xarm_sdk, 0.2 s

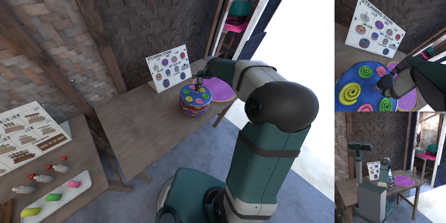R 630 255 220, 0 0 -100, 92 39 0, 22, tips 16 20 125, 15 69 126, 6 45 70. Base. Head 24 53. Camera 8 203 709, 55 25 -80, 41 -91 0
arm.set_servo_cartesian([629.9, 254.8, 220.4, 180.0, 0.1, 112.9])
arm.set_gripper_position(191)
arm.move_thumb(16.0, 20.4, 124.7)
arm.move_index(14.9, 69.3, 125.5)
arm.move_middle(6.3, 44.7, 69.6)
base.move(0.0, 0.0, 0.0)
head.move(24.2, 52.8)

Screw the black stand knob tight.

arm.set_servo_cartesian([629.5, 256.0, 221.3, 180.0, 0.0, 113.0])
arm.set_gripper_position(241)
arm.move_thumb(17.9, 16.3, 124.8)
arm.move_index(14.4, 73.5, 125.5)
arm.move_middle(6.2, 44.8, 68.9)
base.move(-0.2, 0.0, 0.0)
